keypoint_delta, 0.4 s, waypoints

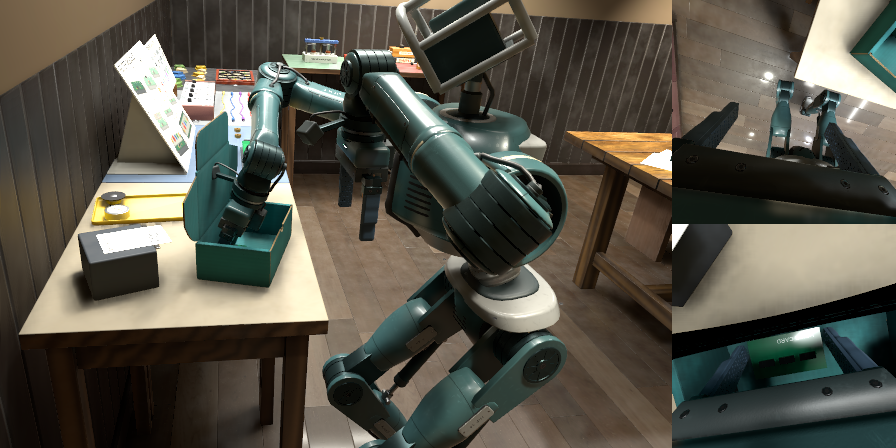R -183 520 958, -36 93 3, 11 1 99, 97. L 53 336 756, 0 100 0, -24 0 97, 110. Base. Camera 1360, 3 42 91, 100 -7 0

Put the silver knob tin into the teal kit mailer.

R501481501505501536497499467 L500500500 B500500500
